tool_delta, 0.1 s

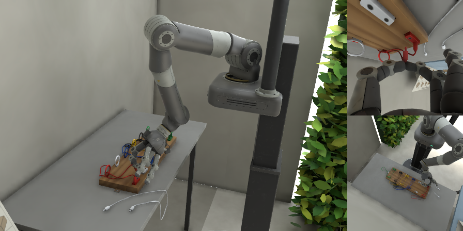R -125 752 1321, -62 70 -35, 49 0 -87, 0, tips 0 -11 159, 30 98 175, 0 7 161, -30 98 174. Base. Camera 851, 2 37 93, 100 -6 0

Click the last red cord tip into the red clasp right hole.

R511503504502499502501t500519486i500501499m500470477r500501500 B500500500
